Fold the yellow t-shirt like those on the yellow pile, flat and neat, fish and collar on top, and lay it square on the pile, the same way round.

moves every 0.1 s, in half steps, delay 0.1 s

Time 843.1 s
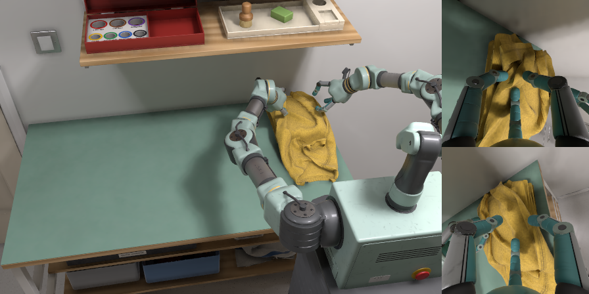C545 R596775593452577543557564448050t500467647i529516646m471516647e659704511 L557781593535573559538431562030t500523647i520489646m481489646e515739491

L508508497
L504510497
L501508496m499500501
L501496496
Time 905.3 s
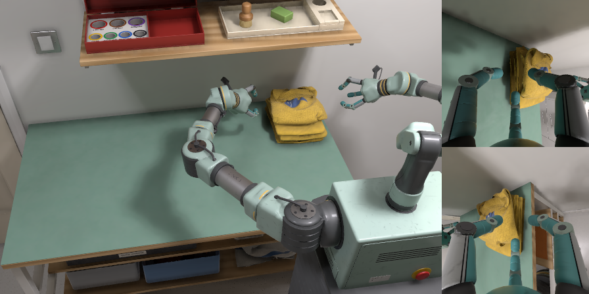C545 R619768593436560549550580467051t500467647i529517647m471517646e691715505 L526768580547560565539420545050t500533647i529484647m471484646e484732472

hold
hold
hold
R500498498
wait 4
Re496518503
Re498526502
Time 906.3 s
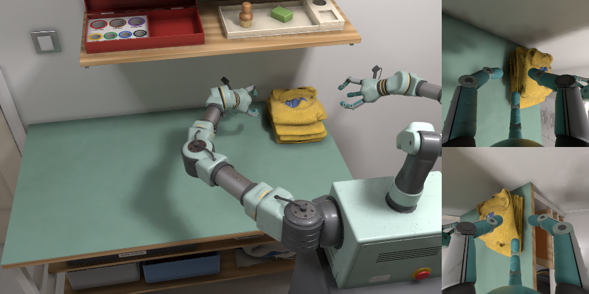C545 R619769593436560549550580467051t500467647i529517647m471517646e691715505 L526768580547560565539420545050t500533647i529484647m471484646e484732472

Re502540502
Re504542501
Re502544500 Le507500507
Re500544498
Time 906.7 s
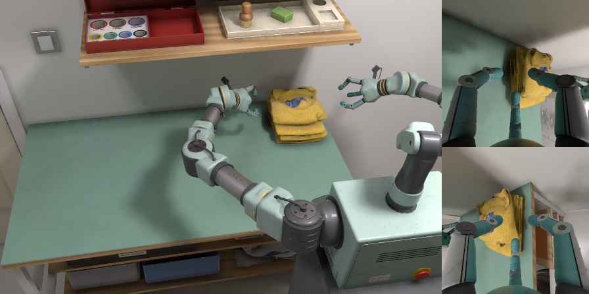C545 R619769593436560549550580467051t500467647i529517647m471517646e692720505 L526768580547560565539420545050t500533647i529484647m471484646e484732472

Rt500499500i501500500m499501500e498546498 Lt500501500i501499500m499499500
R499496492502500498500t500490500i508505500m492505500 L503496493502500502500t500509500i508495500m492495500
R498494486505498495500e502522498 L508494486503502506500t500510500i508495500m491495500
R494492479509496492500 L513494479506504509500t500507500m493496500
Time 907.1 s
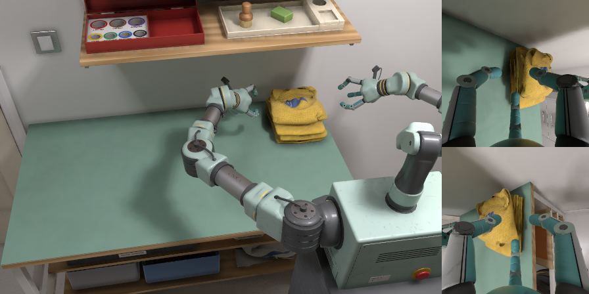C545 R619769593437560549551580468060t500461647i533519647m467519646e693726504 L527768580547560565539420545060t500538647i533481647m468481647e484732472

R493492471512494490500 L516490475506506513500
R488490468514492487500 L521490472509508517500
R485490464516492485500i501500500 L525490469509508519500
R483490462515490483500 L531492468510510521500
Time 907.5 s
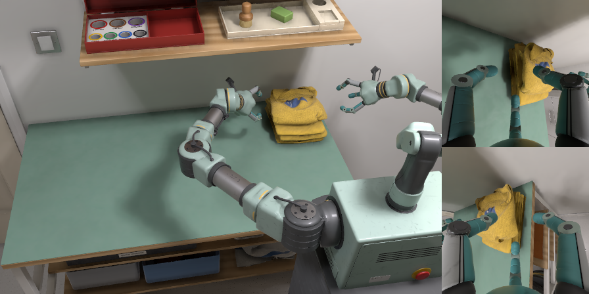C545 R617768589439560551557578475069t500457647i537521647m463521646e696726503 L529768576544561566548422540069t500543647i537479647m463478646e481730470

R481492461515490483500 L531492468510510521500
R477492461517490481500 L535492469510510523500
R475496462517490481500 L537494471510510523500
R473496464517490481500 L540496475510510523500
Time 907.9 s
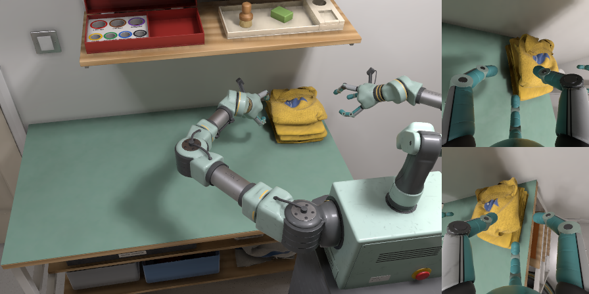C545 R614767583442562553566574486070t500457647i537521647m463521646e698721502 L535767571540562567559426532069t500543647i537479647m463478646e479727468

R470498469515488481500 L541496478510510523500
R467498473515488481500 L544500482508512523500
R465502474515488481500 L544502484508512523500
R463506474515490481500 L544506486508510521500
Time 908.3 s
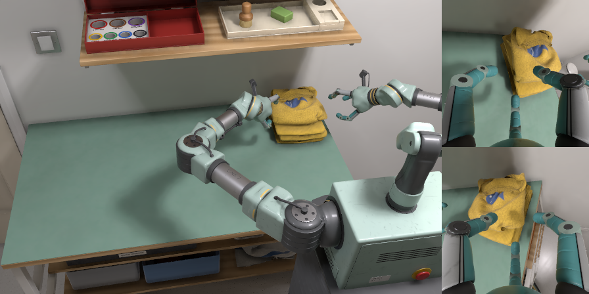C545 R609767578446563555575566498070t500457647i537521647m463521646e696718502 L542767568536563569571434524069t500543647i537479647m463478646e480725469

R463508476513490481500 L545510488508510521500
R462510478513492483500 L545510490507510519500
R462512480511492484500 L545512492507508519500
R462514482512492486500 L543514492505508517500
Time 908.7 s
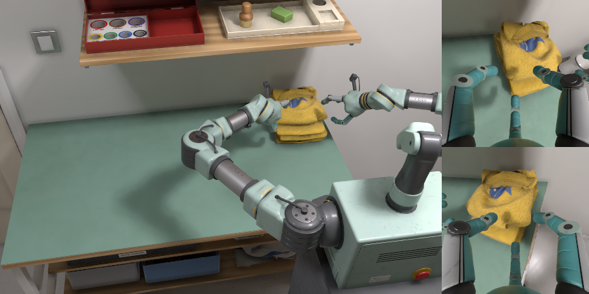C545 R602769575449564558581558507070t500457647i537521647m463521646e692717505 L549769566532564569580442517069t500543647i537479647m463478646e483724472

R463514484510492486500 L544514494505508515500
R465514486508494488500 L538514495504506513500
R467514488506494491500 L536512498504506513500
R472512489506496491500e466498512 L530512499504504511500
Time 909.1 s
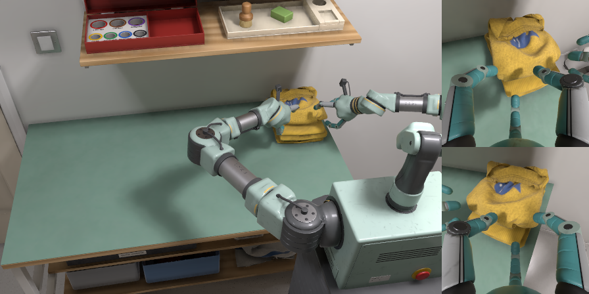C545 R596772572452565559585550514070t500457647i537521647m463521646e687718507 L556772566529565570585449512069t500543647i537479647m463478646e487724476

R476510492505496493500 L526510499503504508500
R485506495 L518508499501502506500
R491500496502498498500
hold
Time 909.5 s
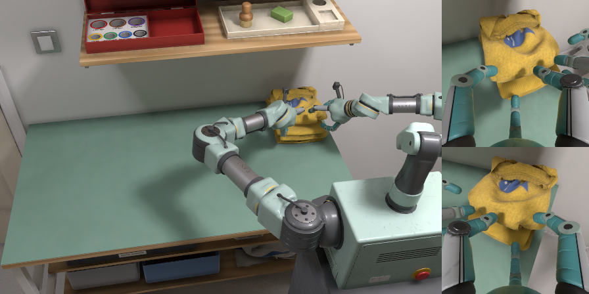C545 R592774571453565560587547517070t500457647i537521647m463521646e682717508 L560774566528566570588453509069t500543647i537479647m463478646e491725479

hold
hold
R500498498 L500496498
hold
hold
L500496500
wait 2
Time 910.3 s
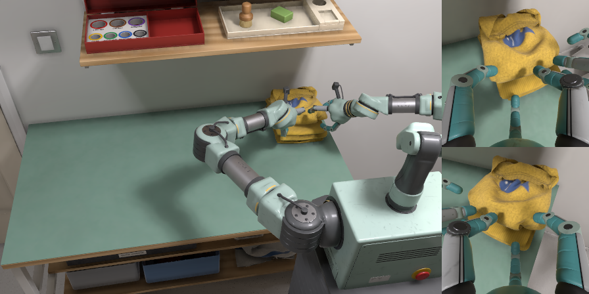C545 R592774571453565560587546517070t500457647i537521647m463521646e682717509 L560774566527566570588454509069t500543647i537479647m463478646e491724479

hold
R504502499498502502500t500505500i496498500m504498500 L500502500500498498500t500495500i496502500m504502500
R505506503496504503500t500507499i492495499m508495499 L498508502499496496500e505504503
R507510507495506505500t500503500i498499500m502499500 L495514505497494492500t500497499i496503499m504502499e505506503
R508512511493508505500t500507498i492495498m508495498 L493516507495494493500t500490498i486508497m513508497e507510505
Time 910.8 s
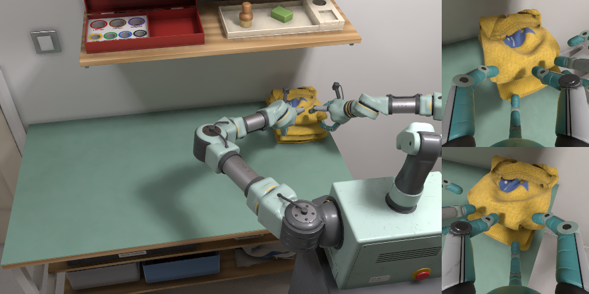C545 R592775572453565559587547516062t500461646i534519646m466520646e682718509 L560774567527566570588453510064t500539647i535480647m465480646e491725479

R508514513493508507500t500500501i501501501m499501501 L494514509494494491500t500497499i496502499m503502499
R507514515493508505500t500499501 L494514511497494492500t500502501i503498501m498499501
R505512517495506505500t500497501i503502501 L494510513497494494500
R503508518 L495508517499496496500
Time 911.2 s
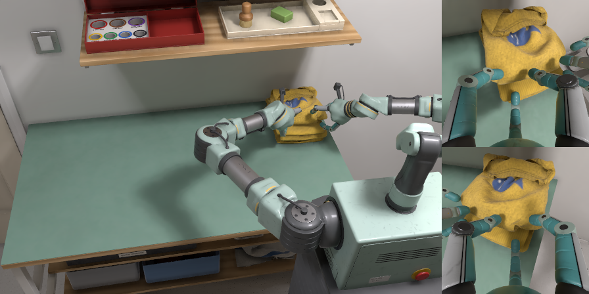C545 R594777574454566559586551510057t500463647i532518647m469518646e682721509 L559778568528566569585449515052t500535646i529483646m471483645e492727480

R502504520498502502500m499500500 L495504519500498498500
R502502520 L495502519
R500500520 L495500519
R499500518 L495498517
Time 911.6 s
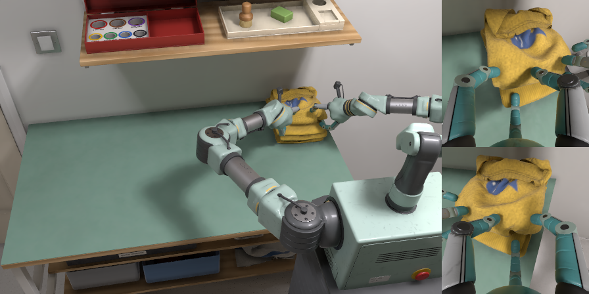C545 R594779578454567558585552508060t500462647i533519647m467519647e680722509 L558779572528566569583448517060t500538647i533481647m467481646e493728481

R499498516 L497498515
R498498513 L498498513
R499498506
hold
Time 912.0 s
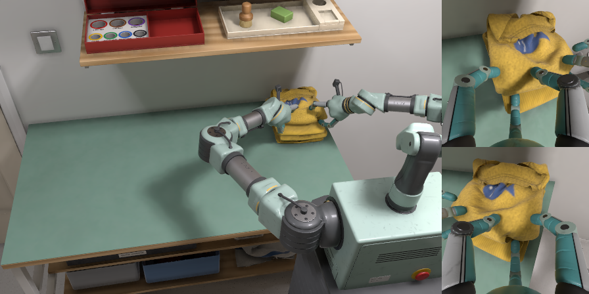C545 R594779582454567558585552508060t500462647i533519647m467519647e679722510 L557779575528566569584448517060t500538647i533481647m467481646e495728482

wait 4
L502500498
Lm499499501
hold
hold
Rt500505500i495497500m505498500 L500498498t500495500i495503500m504503500
L498496498m505503500
R500500498t500505500m505497500 L498498498t500495500
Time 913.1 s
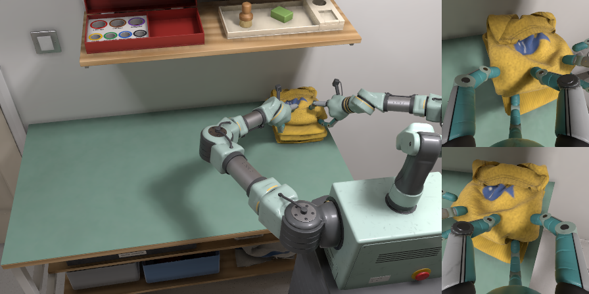C545 R594779582454567558585552508058t500463647i532518647m468518647e678722510 L557780576528566569584448517058t500537647i532481647m468482647e495728482

R502502498t500505500i495497500m504497500 L500498498500500500500t500495500i495503500m505503500
Rt500505500i495497500m504497500 L499500496t500495500m505503500
R502502498t500505500i495497500m505497500 L501502496t500495500i495503500m505503500
R502502498t500505500i495497500m505497500 L499502496t500495500i495503500m505503500
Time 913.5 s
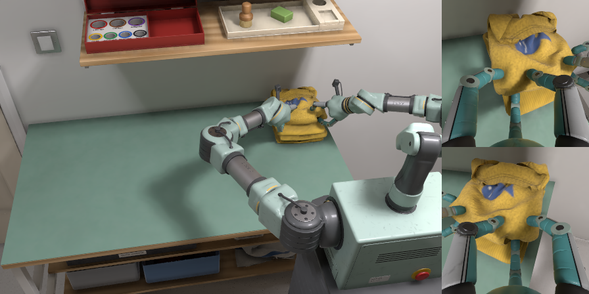C545 R594780582454567558585552508044t500470647i526515647m474515647e678723510 L557780576528567569584448517044t500530647i526485647m474485647e495728482

R500504498t500505500i495497500m505497500 L499502496t500495500i495503500m505503500
R500502498t500505500i495497500m505497500 L499502496t500495500i495503500m505503500
R500502498t500505500i495497500m505497500 L499502496t500495500i495503500m505503500
R501502496t500505500i495497500m505497500 L501502496t500495500i495503500m506503500
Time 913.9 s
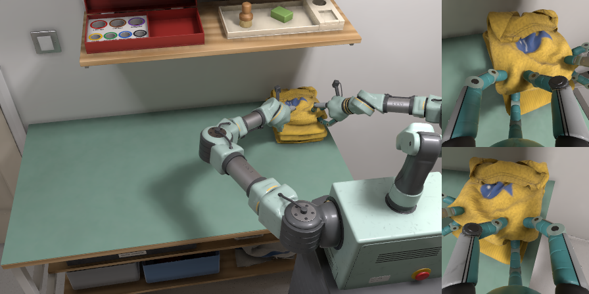C545 R594781582454567558585552508031t500476647i520512647m479512647e678723510 L557781576528567569584448517031t500524647i521488647m480489647e495729482

R503502493t500505500i495497500m505497500 L501502494t500495500i495503500m506503500
R503502491t500505500i495497500m505497500 L501502492t500495500i495503500m506503500
R503502491t500505500i494497500m505497500 L501502492t500495500i494503499m506503499
R500504490t500506499i494497499m506497499 L501502492t500494500i494503499m506503499
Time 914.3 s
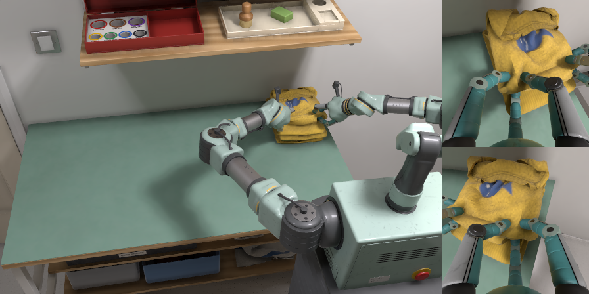C545 R594782582454567559585552508019t500482647i515508647m485509647e678724510 L557782575528567569584448517019t500518647i516491647m485492648e495730482

R503504491t500506500i494497499m506497499 L501504492t500494499i494503499m507503499
R503504491t500505500i494497499m506497499 L501504492t500493499i494503499m506503499
R503502491t500505500i494497499m506497499 L501504492t500493499i493503499m507504499
Rt500506499i493497499m506497499 L501502492t500497499i495502498m505503498
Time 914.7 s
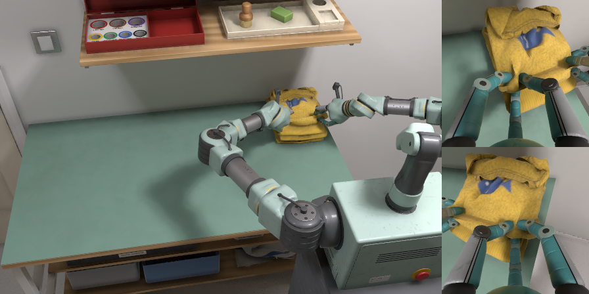C545 R594783581454567558585552508009t500488647i511505648m489506648e679725510 L557782574528567569584448517012t500514648i513493648m489494648e494730481

R501500494t500507499i493497499m507496499 Lt500487493i483510490m517510490
Rt500506499i496499498m504498498 Lt500477487i471516480m529516479
R501500496t500513493i484492490m517491490 Lt500471482i465519472m535520471
Rt500523486i472485479m529484479 Li467518473m534519471
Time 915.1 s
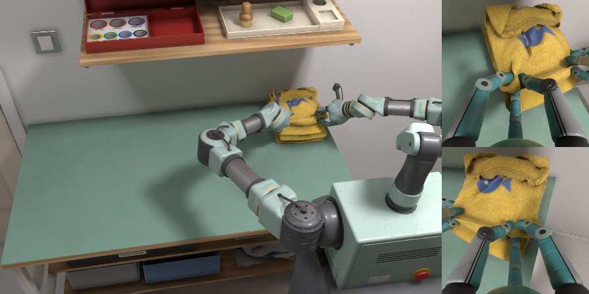C545 R594783580454567558585552508006t500490649i510504649m489506649e679725509 L557783573528566569584448517008t500512647i511495647m490495648e494731481

Rt500529480i465480469m536479469
Rt500528481i465481470
hold
Ri466481471m534480470
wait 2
R501496496 L501496496
R501494494 L501496494
R501492492 L501492492
R500490490 L502492489
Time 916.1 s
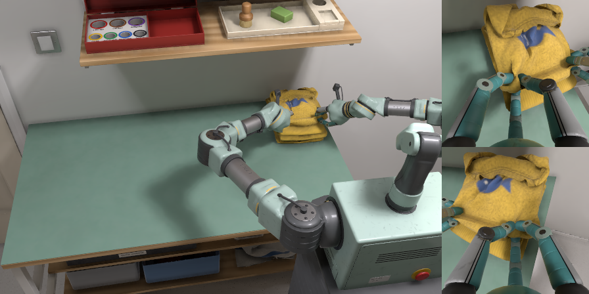C545 R594783580454567558585552508003t500492648i508504648m491505648e680725509 L557783573528567569584448517006t500511647i510495647m491496648e494731481

R500492488 L502490489
R501492486 L502494487
R501496486 L502494487
R501496484 L501496486
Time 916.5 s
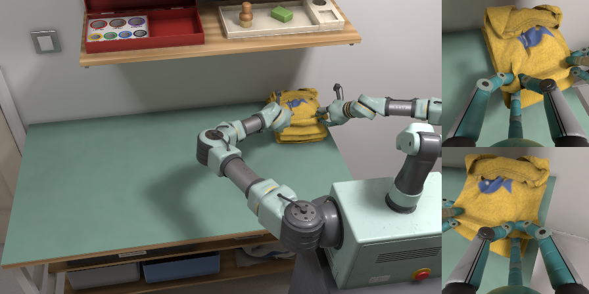C545 R594782579454567558585552508003t500492648i508504648m491505648e680724509 L557782572528567569583448517006t500511647i510495647m491496648e493730480

R499498484 L503496483498500500500
R501498482 L501498484
R501498482 L501496484
R501496482498500498500 L501498484
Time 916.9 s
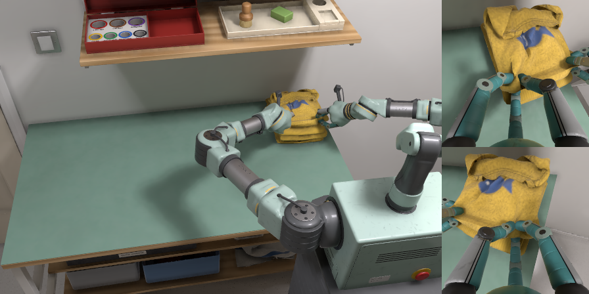C545 R594782576454567558585552508002t500492648i508504648m491505648e682724509 L557782570528567569584448517006t500511647i510495647m491496648e492730480

R500496480 L503496483
R500496480 L501498484498500500500
R500498480498500500500 L501498482
R501498482e500496500 L501498482
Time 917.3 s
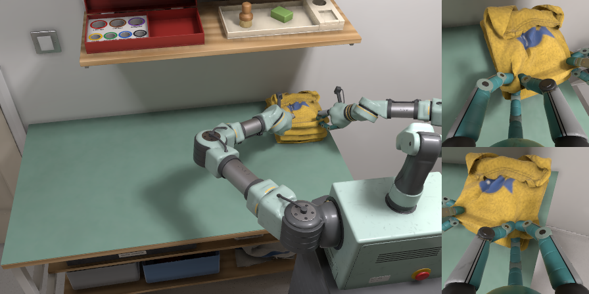C545 R594782573454568558585552507002t500492648i508504648m491505648e683724509 L557782567528567569584448517006t500511647i510495647m491496648e491730479

R501498482498500500500 L501498482498500500500
R501498484 L501498484
R501498484498500498500 L501498486498500498500
R501498486 L501498486
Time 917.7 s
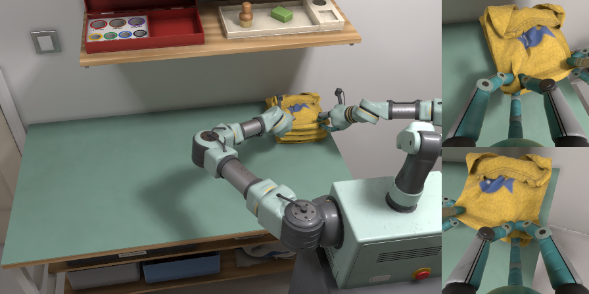C545 R594782571454568557585552507002t500492648i508504648m491505648e683723508 L557782565528568568584448518006t500511647i510495647m491496648e490729478

R502498487498500500500 L502496487
R502498487 L500498490498500500500
hold
hold
